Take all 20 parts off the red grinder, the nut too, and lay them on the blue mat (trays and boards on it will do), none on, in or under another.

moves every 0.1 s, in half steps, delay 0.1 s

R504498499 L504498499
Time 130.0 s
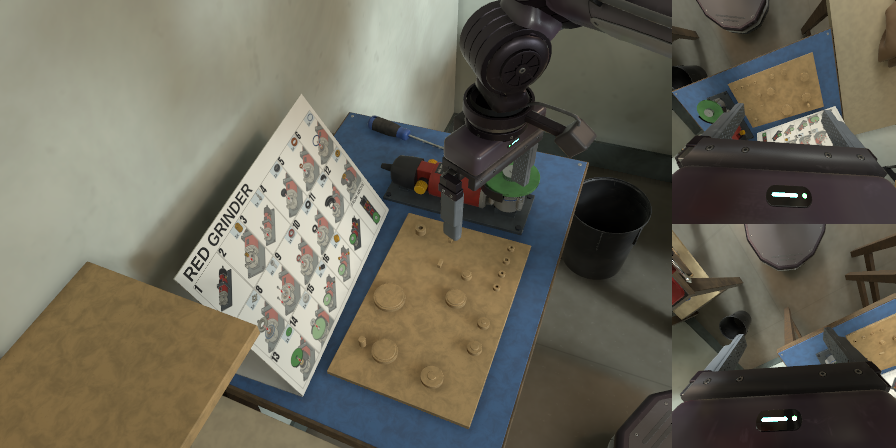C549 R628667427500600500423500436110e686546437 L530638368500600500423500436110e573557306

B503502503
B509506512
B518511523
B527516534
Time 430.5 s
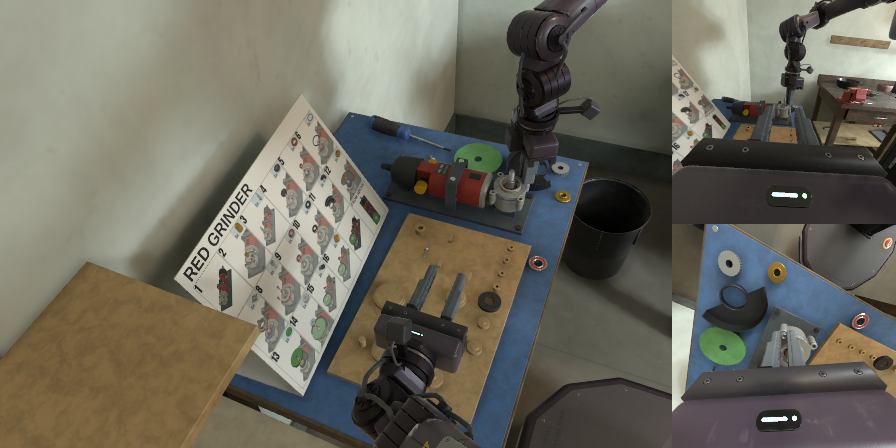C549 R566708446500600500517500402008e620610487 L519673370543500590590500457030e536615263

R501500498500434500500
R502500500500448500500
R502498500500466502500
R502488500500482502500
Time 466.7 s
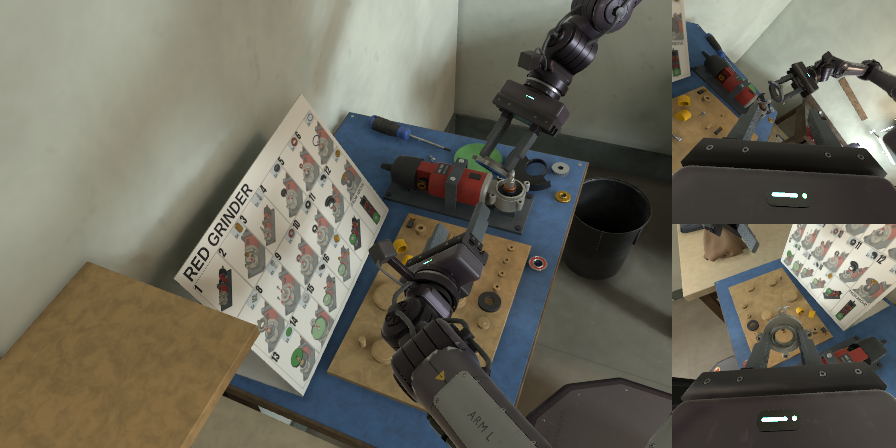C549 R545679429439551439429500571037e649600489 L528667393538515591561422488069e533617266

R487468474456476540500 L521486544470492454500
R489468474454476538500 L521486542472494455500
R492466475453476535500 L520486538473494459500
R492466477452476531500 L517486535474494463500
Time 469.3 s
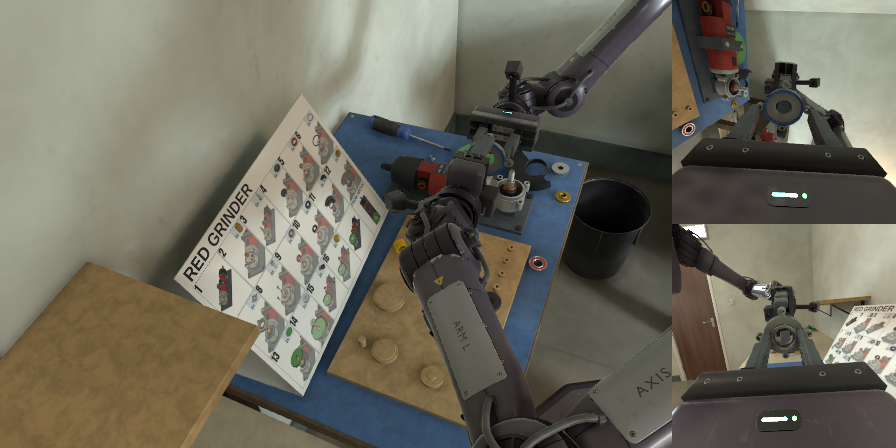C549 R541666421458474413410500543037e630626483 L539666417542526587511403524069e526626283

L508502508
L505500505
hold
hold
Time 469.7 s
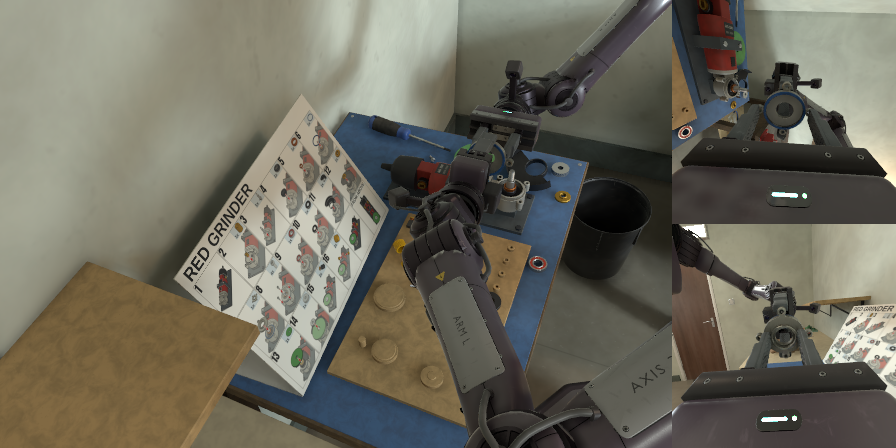C549 R541666421458474413410500543037e630626483 L540666418541526587511404524069e526627284

L502498500502500500497
hold
hold
hold
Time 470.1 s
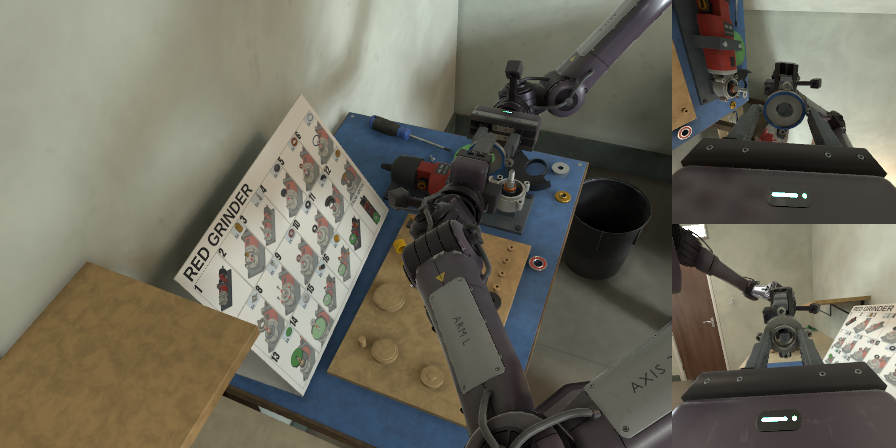C549 R541667421458474413410500543037e630626483 L540666418541526587511403523069e526627284

hold
L502498500500500500497
hold
L502498500500500500497
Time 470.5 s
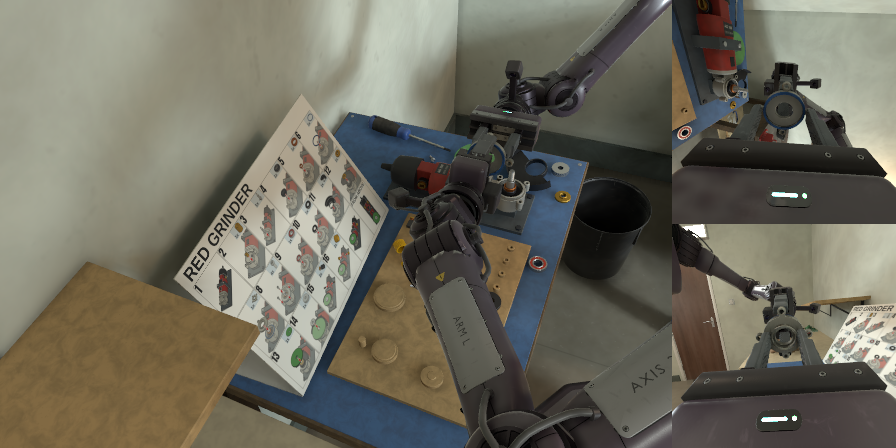C549 R541667421458474413410500543037e630626483 L540666418541526587511403523063e526627284

hold
L502498500500500500497
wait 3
L501498496
L497496488
L493494481
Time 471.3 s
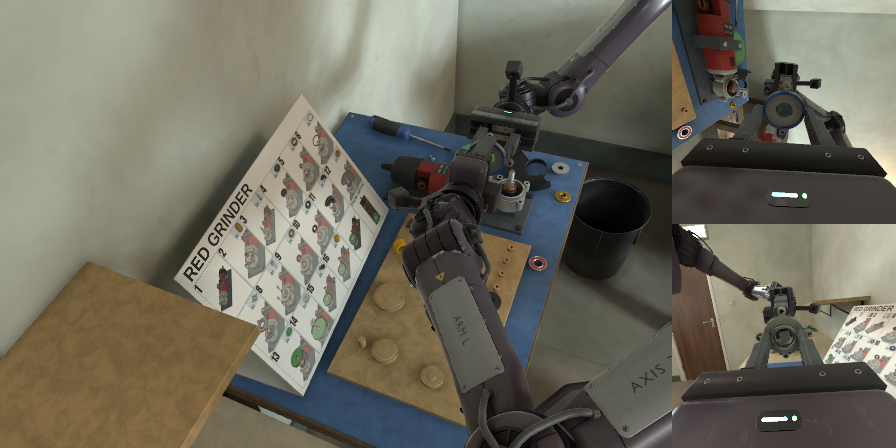C549 R541666420458474413410500543037e630626483 L540666418541526587511403523059e526626284

L492492477
L488490468
L484488463
L489492474
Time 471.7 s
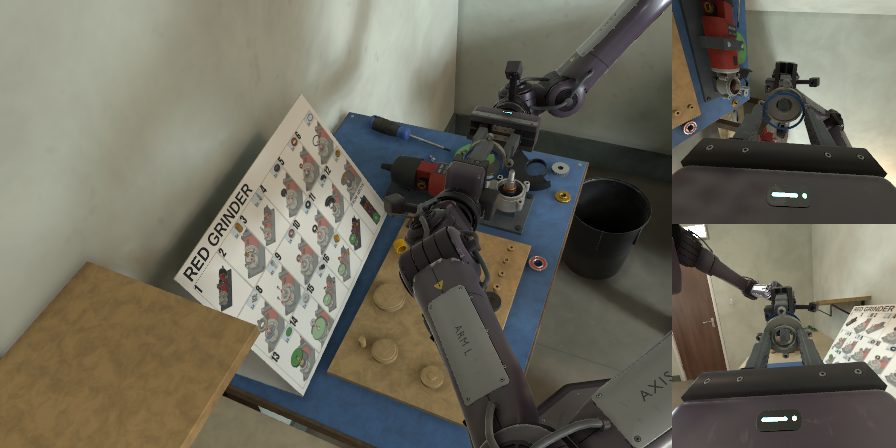C549 R541666420458474413410500543037e630626483 L537664412541526587511403523059e527624278

L498496490
hold
hold
hold
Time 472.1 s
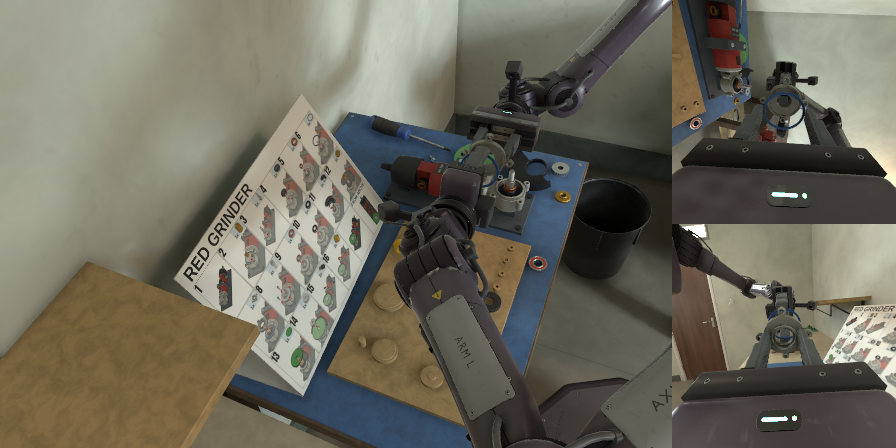C549 R541666420458474413410500543037e630626483 L536664410541526587511403523059e527623277

hold
L503498497
hold
hold
hold
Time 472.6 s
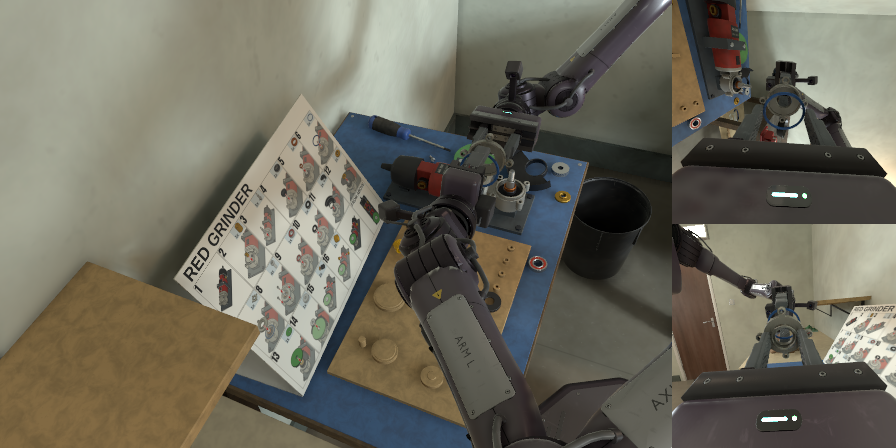C549 R541666420458474413410500543037e630626483 L536664410541526587511403523059e527623277

R499514496516508492500 L499514488491494504500
R496530493533516483500 L496532476478486510500
R496542493545522474500 L493548463466478513500
R496550493552524468500 L492560451456472515500
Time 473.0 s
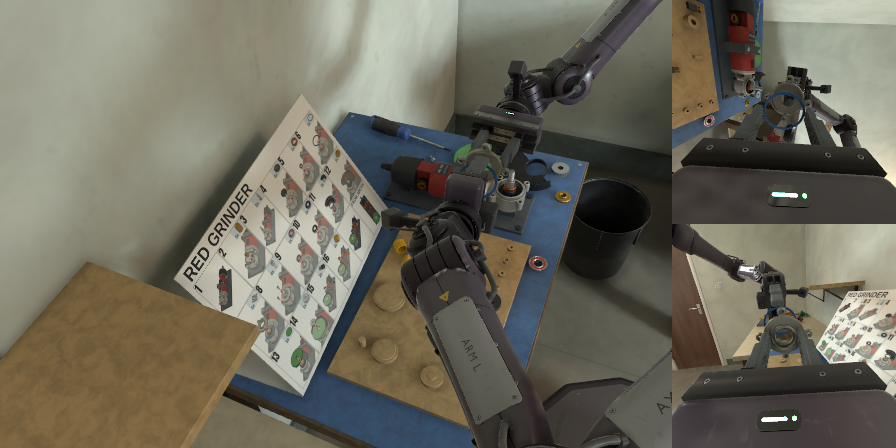C549 R540672419447497415415501553037e632615487 L535670406531541586513409539059e529621274

R497554495553526464500 L489568441448470515500e499478488
R497554497550526463500e506454509 L487570439445468512500e490484502
R500554498547526459500 L487570439444468508500e484494518
R500552500546526455500 L488570437444468506500
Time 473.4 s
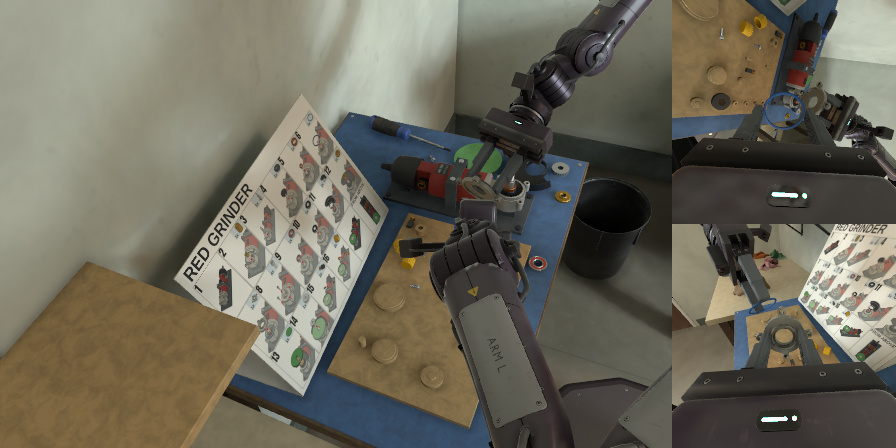C549 R539685418438544434427500569037e635604489 L532686393508574566507433574059e528617273

R502550500544526454500 L490568436443468502500
R502548501542526452500 L492568436444466498500
R504548501539526451500 L492566434443466496500
R506546500537526449500 L496564433444468491500
